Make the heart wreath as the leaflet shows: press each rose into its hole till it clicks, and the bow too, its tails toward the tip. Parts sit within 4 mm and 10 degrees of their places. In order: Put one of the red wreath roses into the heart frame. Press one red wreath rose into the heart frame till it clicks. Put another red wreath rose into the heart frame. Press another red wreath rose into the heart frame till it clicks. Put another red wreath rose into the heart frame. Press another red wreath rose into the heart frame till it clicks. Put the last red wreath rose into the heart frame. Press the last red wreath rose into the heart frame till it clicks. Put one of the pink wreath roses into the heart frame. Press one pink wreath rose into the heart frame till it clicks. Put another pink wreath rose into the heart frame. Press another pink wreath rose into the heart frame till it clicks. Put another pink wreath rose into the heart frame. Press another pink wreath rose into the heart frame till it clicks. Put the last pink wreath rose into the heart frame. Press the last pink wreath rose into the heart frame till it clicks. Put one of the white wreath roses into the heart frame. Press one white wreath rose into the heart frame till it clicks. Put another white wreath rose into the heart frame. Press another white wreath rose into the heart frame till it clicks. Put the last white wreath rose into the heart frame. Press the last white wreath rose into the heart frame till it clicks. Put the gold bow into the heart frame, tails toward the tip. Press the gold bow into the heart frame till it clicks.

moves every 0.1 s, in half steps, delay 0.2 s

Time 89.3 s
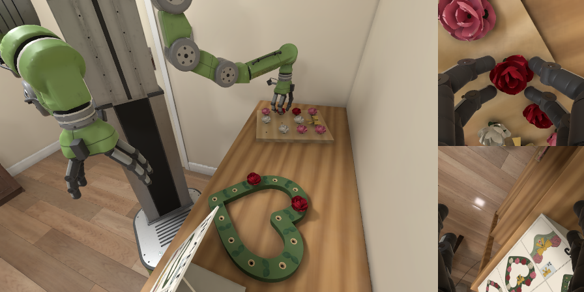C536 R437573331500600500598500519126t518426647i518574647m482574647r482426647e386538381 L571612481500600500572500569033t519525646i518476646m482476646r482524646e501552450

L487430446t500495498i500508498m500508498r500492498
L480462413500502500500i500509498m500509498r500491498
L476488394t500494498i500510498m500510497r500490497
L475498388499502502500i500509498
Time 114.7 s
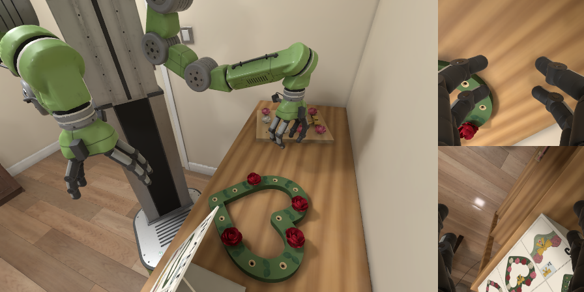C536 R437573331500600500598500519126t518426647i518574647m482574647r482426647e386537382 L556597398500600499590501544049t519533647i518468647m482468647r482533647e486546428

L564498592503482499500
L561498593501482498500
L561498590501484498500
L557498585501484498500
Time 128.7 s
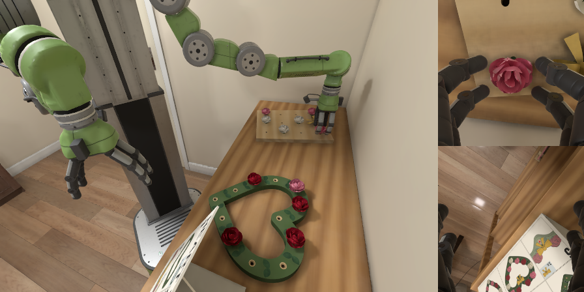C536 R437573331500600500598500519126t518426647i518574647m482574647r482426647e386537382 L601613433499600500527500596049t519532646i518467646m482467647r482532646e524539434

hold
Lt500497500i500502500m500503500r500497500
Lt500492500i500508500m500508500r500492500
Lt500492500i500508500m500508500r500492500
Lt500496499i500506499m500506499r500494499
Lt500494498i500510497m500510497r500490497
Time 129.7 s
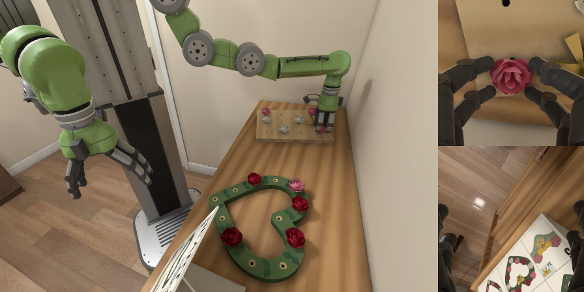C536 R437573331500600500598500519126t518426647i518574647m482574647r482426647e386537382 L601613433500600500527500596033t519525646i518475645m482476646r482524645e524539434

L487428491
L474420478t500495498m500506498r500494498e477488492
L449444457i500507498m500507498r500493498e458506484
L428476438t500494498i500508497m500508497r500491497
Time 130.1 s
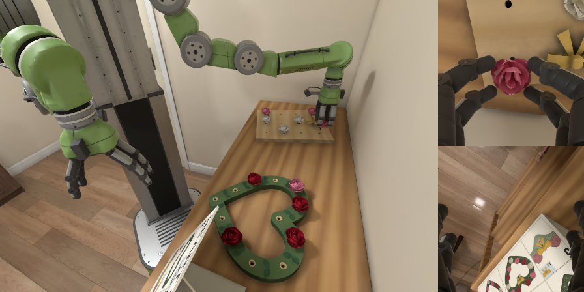C536 R437573331500600500598500519126t518426647i518574647m482574647r482426647e386537382 L600603432500600500527500596032t519524646i518476646m482477646r482523646e522537434

L419494430i500509498m500509498
L418496427499498502500i500508498
L417498426
L417498426m500507498
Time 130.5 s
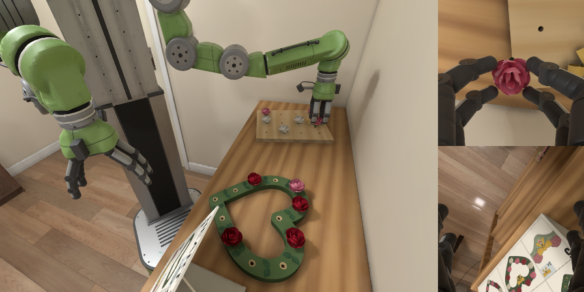C536 R437573331500600500598500519126t518426647i518574647m482574647r482426647e386537382 L585596418501600500527500596028t519523645i518478645m482478645r482521645e506540428

L417498429
L417498429501498503500i500506498
L417500426
L417500426
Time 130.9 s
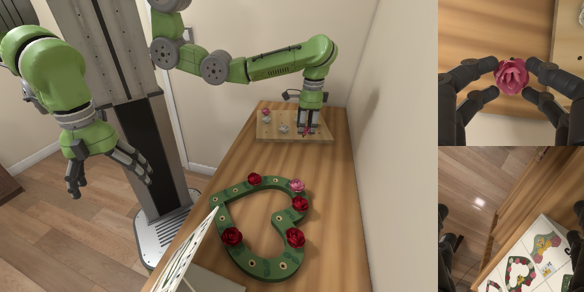C536 R437573331500600500598500519126t518426647i518574647m482574647r482426647e386537382 L567595403501600500526500597026t519522645i518479645m482480645r482520645e493541426

L417498426
L417498426499498502500
L417500429
L417500429r500495499
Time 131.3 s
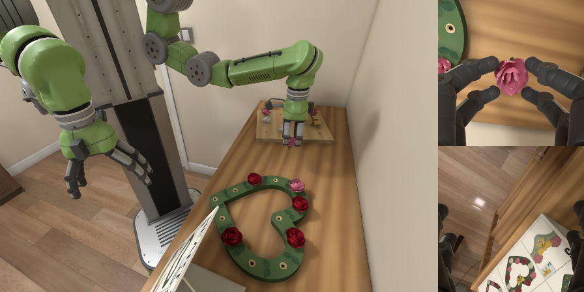C536 R437573331500600500598500519126t518426647i518574647m482574647r482426647e386537382 L552595388500600501525499597025t519521645i518480645m482480645r482520645e485541425

L418498427e480506494
L418498427e484512492
L413500431499498502500e484506492
L410498436e484496492
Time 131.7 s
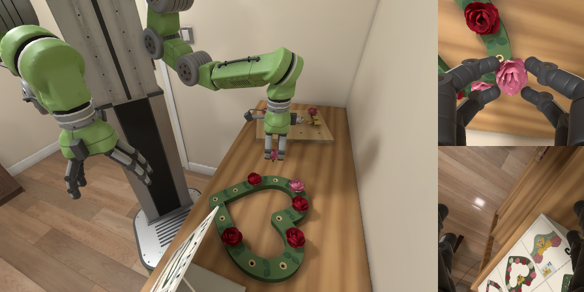C536 R437573331500600500598500519126t518426647i518574647m482574647r482426647e386537382 L535595372500600501524499597024t519521645i518480645m482481645r482520645e479541424

L410498448e483496496
L412500459e483506501
L427500473e486508503
L446500484499498502500m500504499e491504503
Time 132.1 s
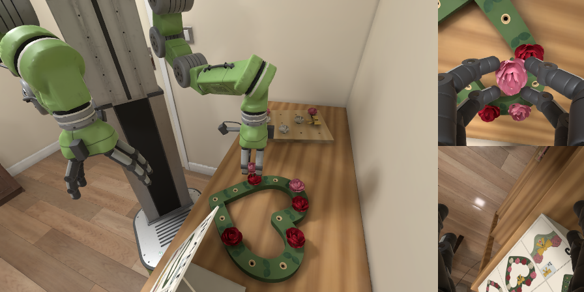C536 R437573331500600500598500519126t518426647i518574647m482574647r482426647e386537382 L514594357500600501523499597024t519521645i518481645m482481645r482519645e474541423

L471498493e496500502
Lt499500500i501500500m500501500r500499500e499500502
hold
hold
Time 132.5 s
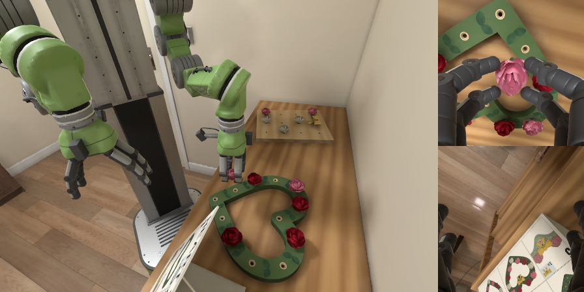C536 R437573331500600500598500519126t518426647i518574647m482574647r482426647e386537382 L505594354500600500522500597024t519521645i518481645m482481645r482519645e473542423

Lt500496500i500504500m500504499r500495499
B501500500
Lm500505499 B505504500
Li500505499 B511509500
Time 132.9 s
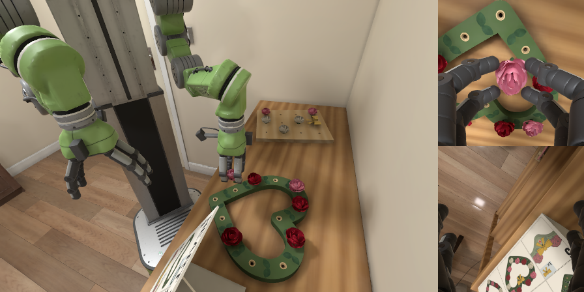C536 R437573331500600500598500519126t518426647i518574647m482574647r482426647e386537382 L505594354500600500522500597025t518521645i518480645m482480645r482520645e473542423

B512510500
hold
Lr500495499
hold
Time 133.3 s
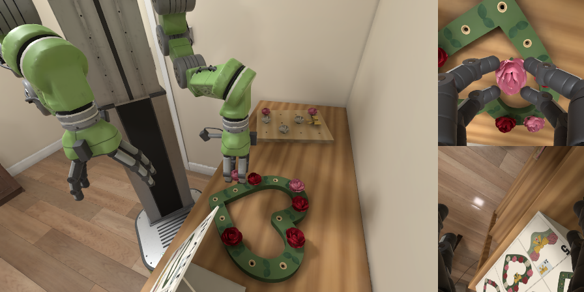C536 R441572329500600500598500518126t518426647i518574647m482574647r482426647e390537380 L509594352500600500522500597023t518520646i518481646m482481645r482519645e477542421

hold
hold
hold
Lt500497499
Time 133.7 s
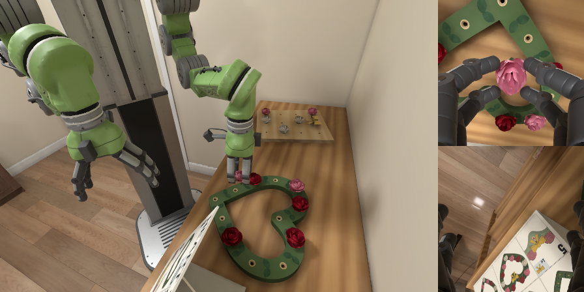C536 R441572329500600500598500518126t518426647i518574647m482574647r482426647e390537380 L509594352500600500522500597023t518520646i518481646m482481645r482519645e477542421

hold
hold
hold
L491496521
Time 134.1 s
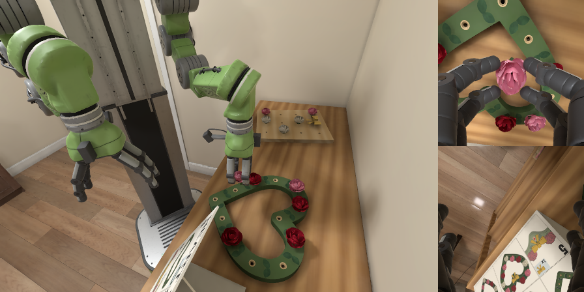C536 R442573329500600500598500519126t518426647i518574647m482574647r482426647e391537380 L510594352500600500522500597023t518520645i518481646m482481645r482519645e477542421

L488498537e486514532
L489500543e484514535
L492500538t500496499i500505498e487504530
L495498523t500497499i500504498e492498516
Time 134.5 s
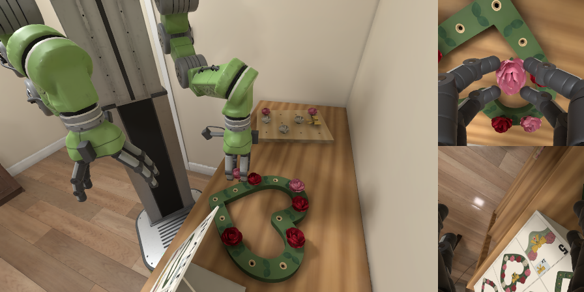C536 R441573329500600500598500519126t518426647i518574647m482574647r482426647e391537380 L508594356500600500522500597023t518520645i518481646m482481645r482519645e476543425

L497500508e497500505
Le501500498
hold
L499500502
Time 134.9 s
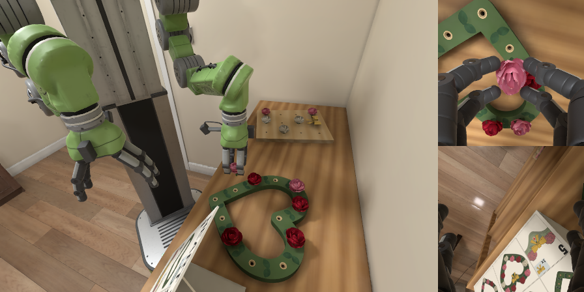C536 R442573329500600500598500519126t518426647i518574647m482574647r482426647e391537380 L507594361500600500522500597022t518520645i518481645m482481645r482519645e474544429

L496516502
L494534501
L493548500
L491556499
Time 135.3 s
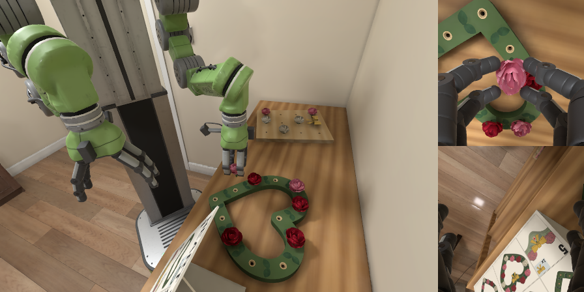C536 R442573329500600500598500519126t518426647i518574647m482574647r482426647e391537380 L507597361500600500522500597022t518520645i518481645m482481645r482519645e473545429

L493550500t500497499
L496538502t500496499i500506499m500506499r500494498
L499528502t500497499i500504499m500505499r500495498
L499524502m500504499
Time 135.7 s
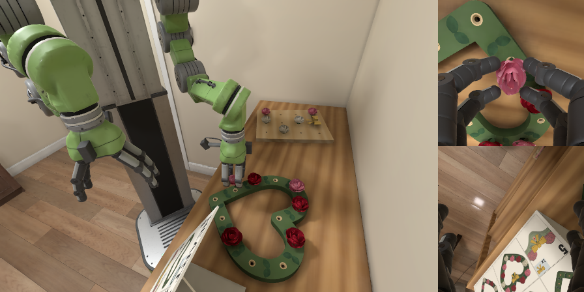C536 R442573329500600500598500519126t518426647i518574647m482574647r482426647e391537380 L505608360500600501522500597022t518520645i518481645m482481645r482519645e473549430

L499514502r500496499
hold
hold
hold
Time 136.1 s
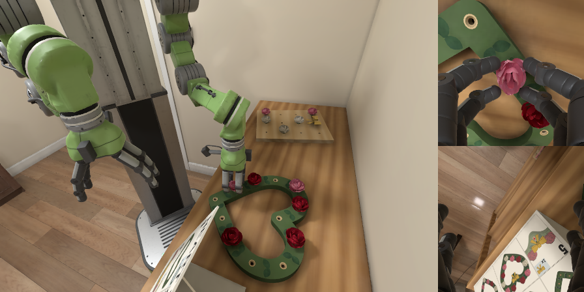C536 R442573329500600500598500519126t518426647i518574647m482574647r482426647e391537380 L505612360500600500522500597022t518519645i518481645m482481646r482518645e473550430

Lt500499499i500502499m500502499r500498499
Lt500501500i500501500m500500501r500499500
Li500499500m500499500r500501500
Lt500501500i500498500m500498500r500502500
Lt500502500i500497500m500498500r500503500
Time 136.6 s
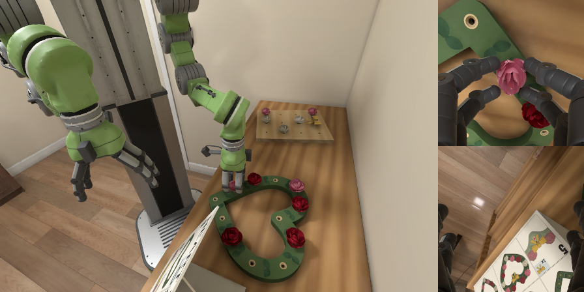C536 R442573329500600500598500519126t518426647i518574647m482574647r482426647e391537380 L505612360500600500522500597024t518521645i518481645m482480646r482519646e473550430

Lt500503500i500497500m500497500r500503500
Lt500509500i500491500m500490500r500509500
Lt500509501i500491501r500509501
Lm500492500r500508501
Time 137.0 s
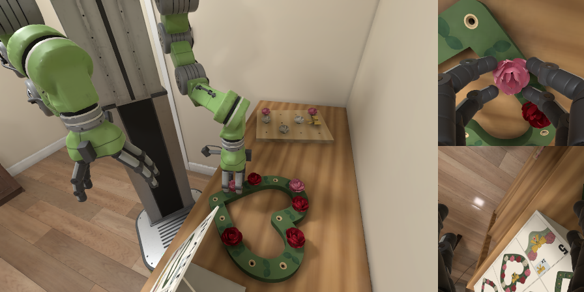C536 R442573329500600500598500519126t518426647i518574647m482574647r482426647e391537380 L505612360500600500522500597030t518523645i518477645m482477646r482522646e473550430

Li500496501
L499492502
L499480502
L499474502i500499500r500501500
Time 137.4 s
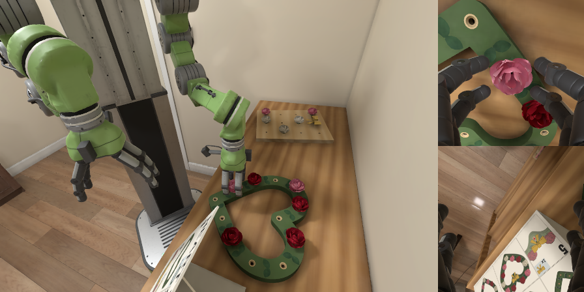C536 R442573329500600500598500519126t518426647i518574647m482574647r482426647e391537380 L505612360500600500522500597046t518531646i518469647m482468646r482531647e473550430

L501474503
L499480502
hold
L499498502
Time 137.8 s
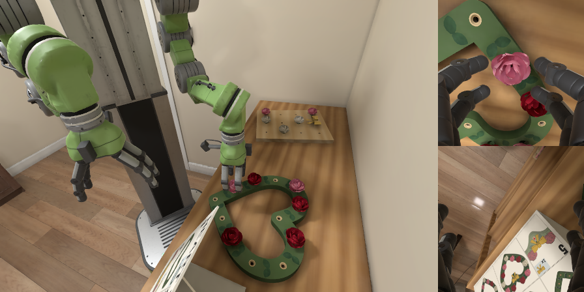C536 R442573329500600500598500519126t518426647i518574647m482574647r482426647e391537380 L506607360500600500522500597047t518531646i518468647m482468646r482532647e473549430

hold
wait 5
L499500502t500495500i500506500m500505500r500494500
L499502502t500489500i500511500m500510500r500489500
Lt500488500i500512500m500511500r500488500
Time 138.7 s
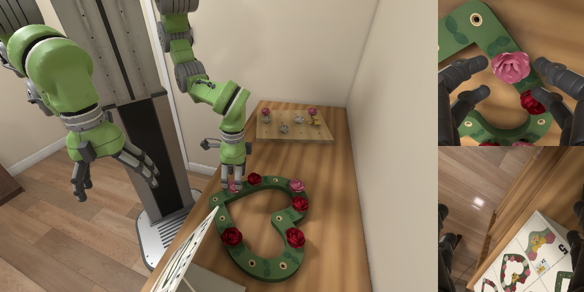C536 R442573329500600500598500519126t518426647i518574647m482574647r482426647e391537380 L505607360500600500522500597045t518530646i518469647m482469646r482531647e473548430

L499502502t500488500i500512500m500511500r500488500
Lt500495500i500505500m500510500r500495500
L499500502t500496500i500505500m500504500r500495500
L499500502t500498500i500504500m500504500r500496500
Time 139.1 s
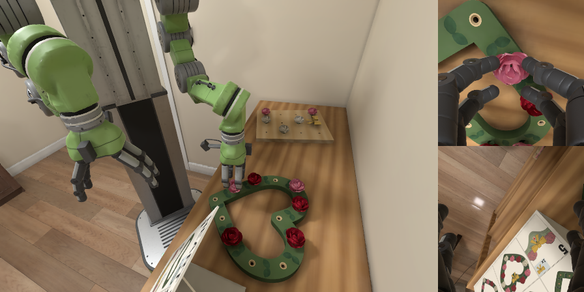C536 R442573329500600500598500519126t518426647i518574647m482574647r482426647e391537380 L505607360500600500522500597019t518517646i518482647m482481646r482518647e473549430

L499502502t500497499i500506498m500503499r500494498
L499504502t500499500i500502500m500501500r500498500
L496506502t500498500i500503499m500502500r500497499
L496512502t500495499i500508498m500507498r500492498
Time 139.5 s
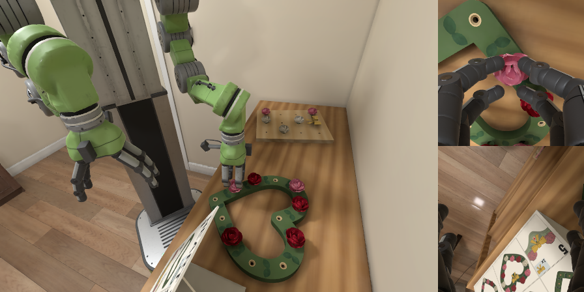C536 R442573329500600500598500519126t518426647i518574647m482574647r482426647e391537380 L506608360500600500522500597012t518514646i518486646m482486646r482514646e473549430

L496520502i500508497r500491497
L498528503t500501501i500500501m500499501r500499501
L498534503t500502501
L498536503i500500501m500497502
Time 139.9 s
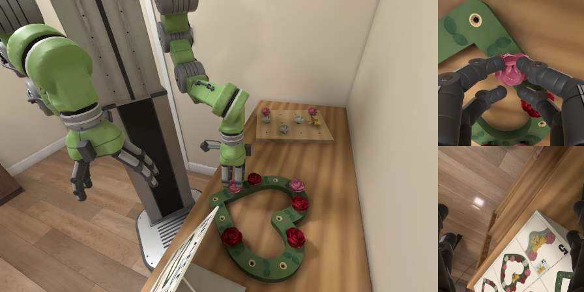C536 R441572329500600500598500519126t518426647i518574647m482574647r482426647e391537380 L505608360500600499522501597010t518513646i518486646m482488645r482515646e473549430

Lr500498501
Lt500502501m500497502r500497501
Lm500497502
L498532503t499505501i500496502m500493502r500500501
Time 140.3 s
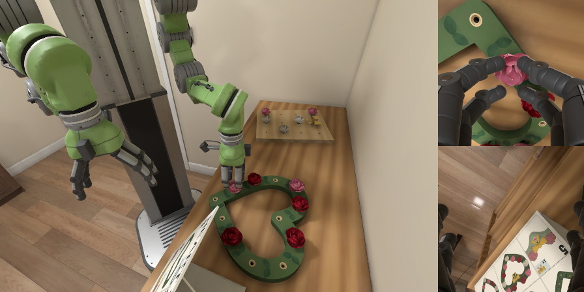C536 R441572330500600500598500519126t518426647i518574647m482574647r482426647e391537380 L505608360501600499522501597011t519513646i518486646m482487646r482516646e473549430

L498510503t499512501i500489502m500486501r500506501
L501482503t499519500i500481501m500479500r500514501
L516444498t500516499i500480499m500478498r500520500
L537420495t500508500i500489499m500490499r500513500
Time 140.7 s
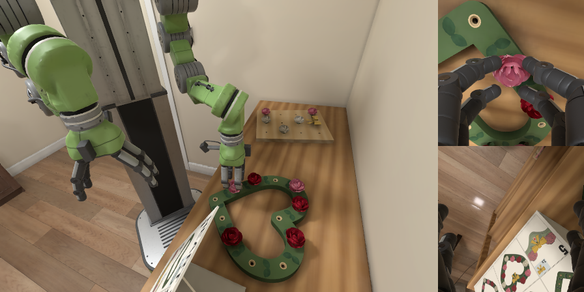C536 R441573329500600500598500519126t518426647i518574647m482574647r482426647e391537380 L505608361500600500522500597026t518522647i518480648m482478648r482519647e473549430

L568446499i500497499m500499499r500505499
L594480506t500499500m500504500e532502461
L602498526
L599502550i500501500
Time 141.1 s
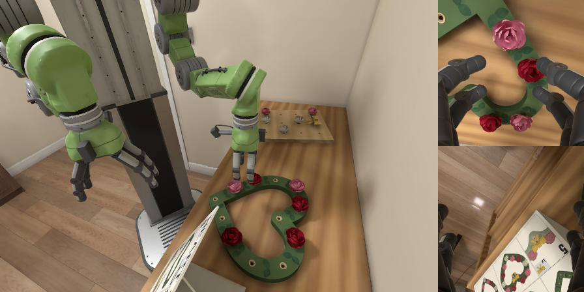C536 R441572329500600500598500519126t518426647i518574647m482574647r482426647e391537380 L519596360499600500522500597051t518533647i518466646m482466646r482533646e478545424

L589500568
L581500581
L572498588
L567500592
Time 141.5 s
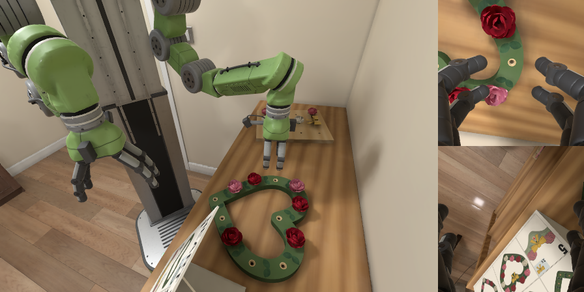C536 R442573329500600500598500519126t518426647i518574647m482574647r482426647e391537380 L537596371499600500522501597049t518532647i518467646m482467646r482533646e481546423

L562502595
L557502599
L547500603
L540500607
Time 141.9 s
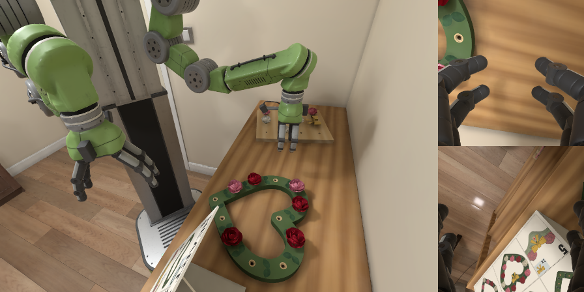C536 R442573329500600500598500519126t518426647i518574647m482574647r482426647e391537380 L553597394499600499522501597049t518532647i518467646m482467646r482533646e485547427

L531500609e506514516
L525500612
L516500614
L509500614
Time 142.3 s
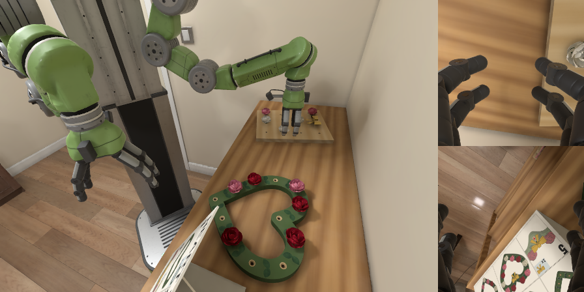C536 R442573329500600500598500518126t518426647i518574647m482574647r482426647e391538380 L561597418499600499522501597049t518533647i518467646m482467646r482533646e486549430

L499500614
L490500613
L483500613
L479500613
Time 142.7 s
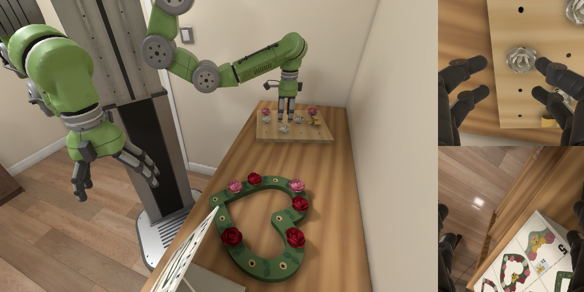C536 R442573329500600500598500519126t518426647i518574647m482574647r482426647e391538380 L561597442500600499522501597049t518533647i518467646m482467646r482533646e486550434

L478500614
L477500612
L479500608
L481500602
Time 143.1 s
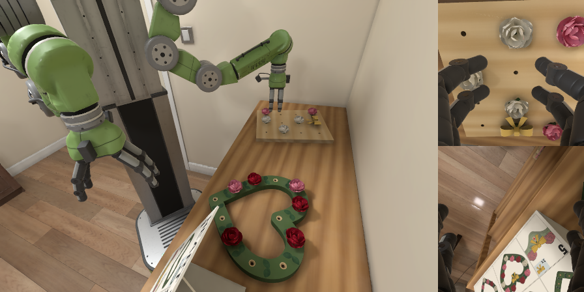C536 R442573329500600500598500519126t518426647i518574647m482574647r482426647e391538380 L557597464500600499522501597049t518533647i518467646m482467646r482533646e486551437

L482500582
L487500556
Re500498500 L493500529e507510512
hold
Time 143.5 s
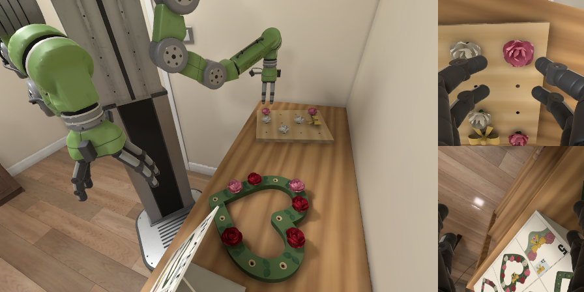C536 R442572329500600500598500519126t518426647i518574647m482574647r482426647e391538380 L553597484500600499522501597049t518533647i518467646m482467646r482533646e490551444

hold
hold
hold
hold
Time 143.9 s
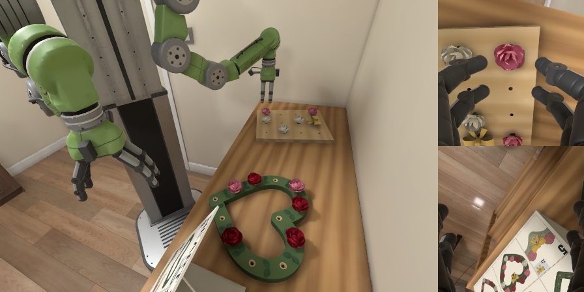C536 R442573329500600500598500519126t518426647i518574647m482574647r482426647e391537380 L553597486500600500522500597049t518533647i518467646m482467646r482533646e490552445

hold
L498498499
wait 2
L498516499
L498536496
L498552496
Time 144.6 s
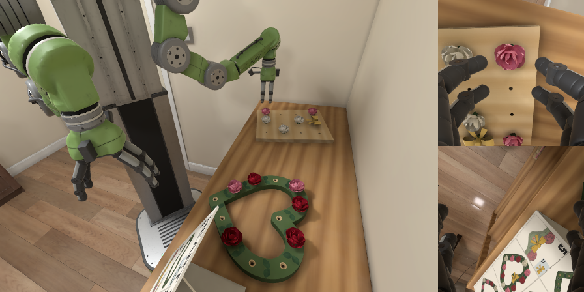C536 R442573329500600500598500519126t518426647i518574647m482574647r482426647e391537380 L553598485500600500522500597049t518533647i518467646m482467646r482533646e490553445

L499558497
L499550497
L498536499
L497518501
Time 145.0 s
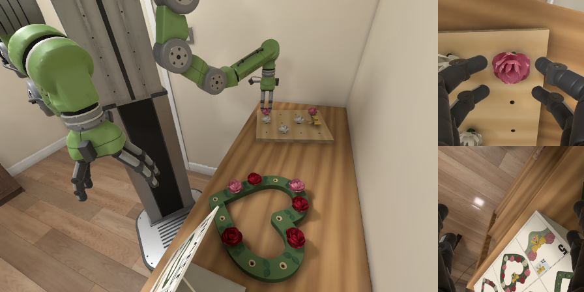C536 R442573329500600500598500519126t518426647i518574647m482574647r482426647e391537380 L553610485499600500522500597049t518533647i518467646m482467646r482533646e489557444

L497504501
hold
hold
Lt500497500i500503500m500503500r500498500
Lt500491500i500508500m500508500r500492500
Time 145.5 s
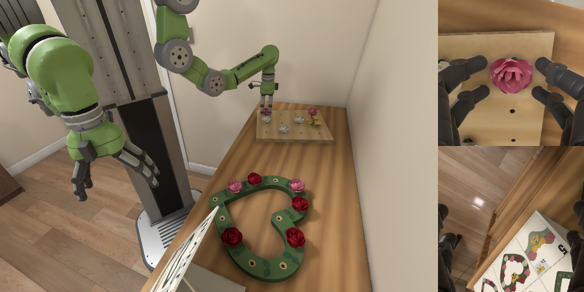C536 R442573329500600500598500519126t518426647i518574647m482574647r482426647e391537380 L553613485500600500522500597049t518533647i518467646m482467646r482533646e489558443

Lt500489500i500511500m500511500r500488500
Lt500497499i500504499m500504499r500496499
Lt500495498i500507498m500508498r500494498
Lt500492497i500512496m500513496r500490497
L498494499
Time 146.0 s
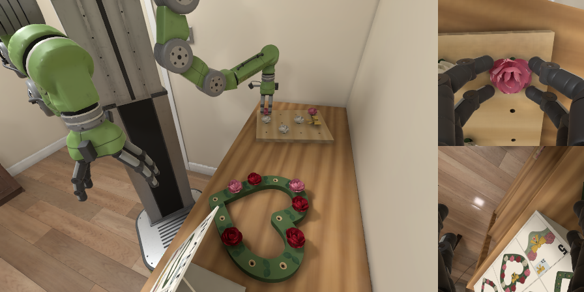C536 R442573329500600500598500519126t518426647i518574647m482574647r482426647e391537380 L553613485500600500522500597035t518526647i518474647m482474647r482525646e489558443

L498476499t500492498m500510497
L498452499i500508498
L500428493
L507418478500502500500
